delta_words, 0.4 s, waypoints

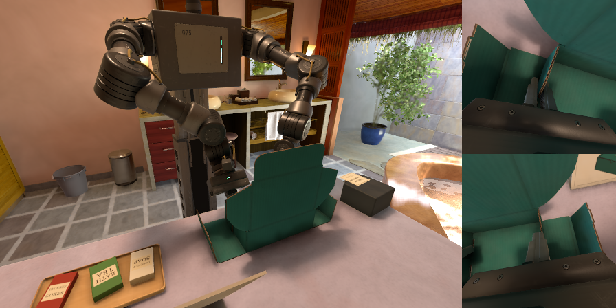R 15 383 463, 29 76 -58, -90 0 -44, 0. L 222 437 543, 20 90 -39, -89 0 -46, 8. Base. Camera 455, 0 39 92, 100 1 0

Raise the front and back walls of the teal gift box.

R right 1 down 5 near 4 tipaway 0 open 1 L right 1 down 11 tipnear 1 close 8 B500500500
